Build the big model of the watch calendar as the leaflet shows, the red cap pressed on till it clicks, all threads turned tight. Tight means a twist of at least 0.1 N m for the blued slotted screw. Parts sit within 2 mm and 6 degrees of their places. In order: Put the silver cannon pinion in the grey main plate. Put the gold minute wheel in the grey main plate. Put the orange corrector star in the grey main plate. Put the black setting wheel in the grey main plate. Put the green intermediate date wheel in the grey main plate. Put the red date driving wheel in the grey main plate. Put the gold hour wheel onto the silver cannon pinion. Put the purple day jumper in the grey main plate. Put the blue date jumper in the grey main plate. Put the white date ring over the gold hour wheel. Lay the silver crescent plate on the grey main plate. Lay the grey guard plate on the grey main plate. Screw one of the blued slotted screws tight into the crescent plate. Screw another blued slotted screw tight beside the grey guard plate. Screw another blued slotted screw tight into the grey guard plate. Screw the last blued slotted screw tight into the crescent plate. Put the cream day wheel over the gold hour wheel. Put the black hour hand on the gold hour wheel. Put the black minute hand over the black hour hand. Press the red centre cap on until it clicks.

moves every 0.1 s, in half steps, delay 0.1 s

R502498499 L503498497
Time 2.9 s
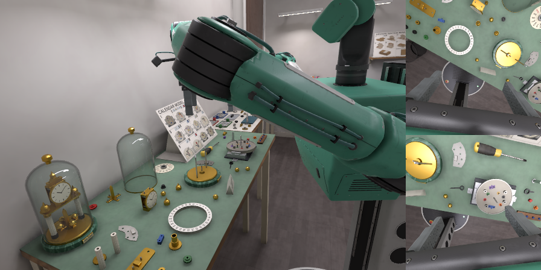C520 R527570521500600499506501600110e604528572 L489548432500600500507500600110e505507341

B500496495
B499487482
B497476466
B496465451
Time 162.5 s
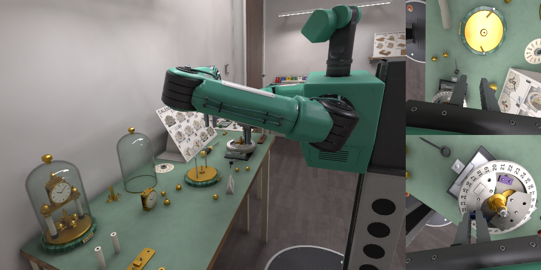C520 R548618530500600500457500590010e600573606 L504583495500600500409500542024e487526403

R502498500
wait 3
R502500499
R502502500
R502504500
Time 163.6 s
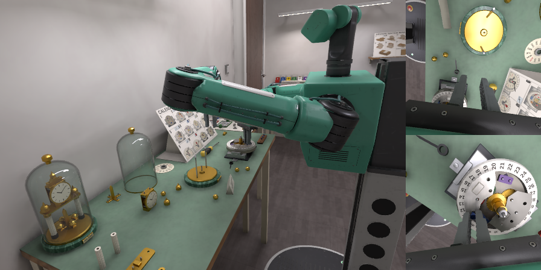C520 R548619531500600500457500590010e601574606 L504583495500600500409500542024e487526403

R500502498
R502504499
R502508499
R503508497
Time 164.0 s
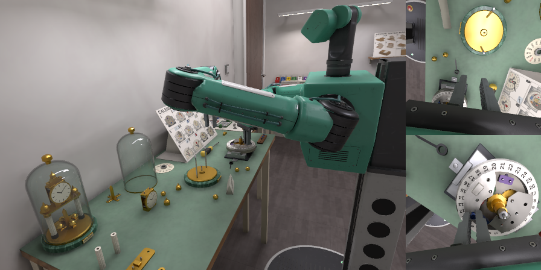C520 R548620531500600500457500590010e602574606 L504583495500600500409500542024e487526403

R502494499
hold
hold
hold
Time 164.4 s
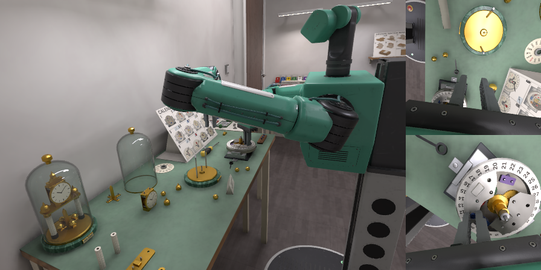C520 R548621531501600500457500590010e602575606 L503583495500600500409501542024e487527403

hold
R500498498
R499500498
R499502498
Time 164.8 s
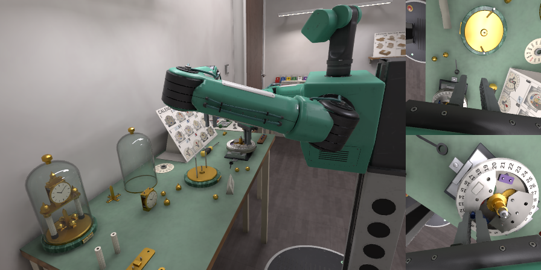C520 R548620531500600500457500590010e601574606 L504583495500600500409500542024e487526403

hold
R503502497
R505500497
R501500502
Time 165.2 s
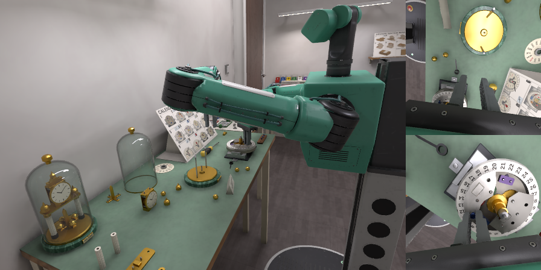C520 R548620531500600500457500590010e601575606 L504583495500600500409500542024e487527403

R500500502
R499500496
R501500494
R504500499
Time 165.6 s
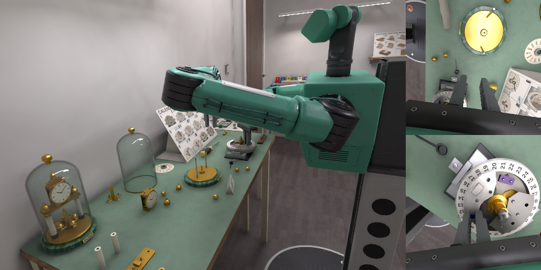C520 R548621531500600500457500590010e602575606 L504583495500600500409500542024e487526403

R504500501
R498500500
R498500500
R499502498
